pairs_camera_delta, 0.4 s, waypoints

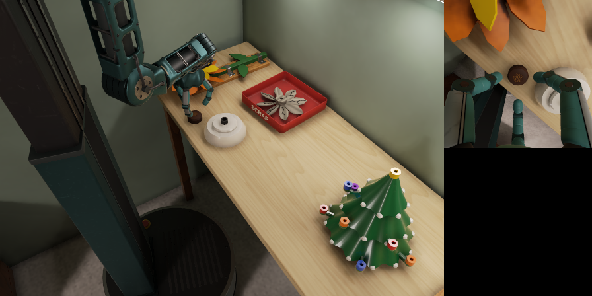R -95 -142 1149, 5 68 73, 75 46 -48, 63, tips 0 -40 152, 34 20 152, -35 20 152. Base. Camera 805, -6 -68 -73

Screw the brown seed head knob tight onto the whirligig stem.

position x=+2 y=+28 z=+30 rotation rx=+0.0 ry=+0.1 rz=+0.0 grip=+1 thumb thumb_x=+0 thumb_y=+0 thumb_z=+0 index index_x=+0 index_y=+0 index_z=+0 middle middle_x=-1 middle_y=+0 middle_z=+0 | base forward=+0 left=+0 turn_left=+0.0
